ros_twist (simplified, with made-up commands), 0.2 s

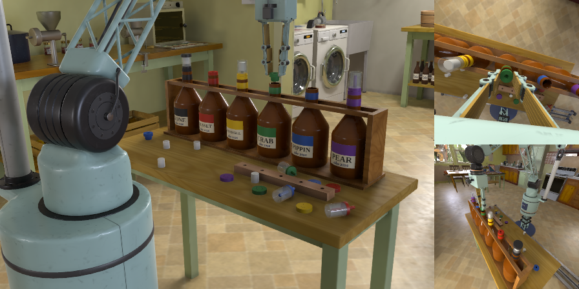R 896 185 325, 0 0 -100, 12 -99 0, 38. Camera -403 -779 586, 68 66 -32, 69 -73 -3

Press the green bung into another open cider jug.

twist: {linear: {x: 0.004, y: 0.005, z: -0.047}, angular: {x: 0.00, y: 0.00, z: 0.00}}
gripper: {position: 0.000}
